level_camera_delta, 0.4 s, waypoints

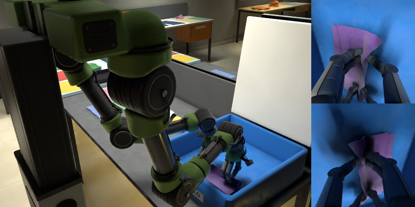R 281 795 939, -17 98 -12, -79 -20 -58, 4, tips 0 -12 145, 12 9 146, -12 10 146. L 201 795 1047, -17 98 -12, 79 21 58, 3, tips 0 11 145, 12 -8 146, -12 -9 146. Base. Camera 1644, -2 42 91, 100 4 0

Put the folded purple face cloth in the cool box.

R504502503502501498545t500476500i500524500m500523501 L504502503502500497545t500522500i500475500m500476500 B500500500
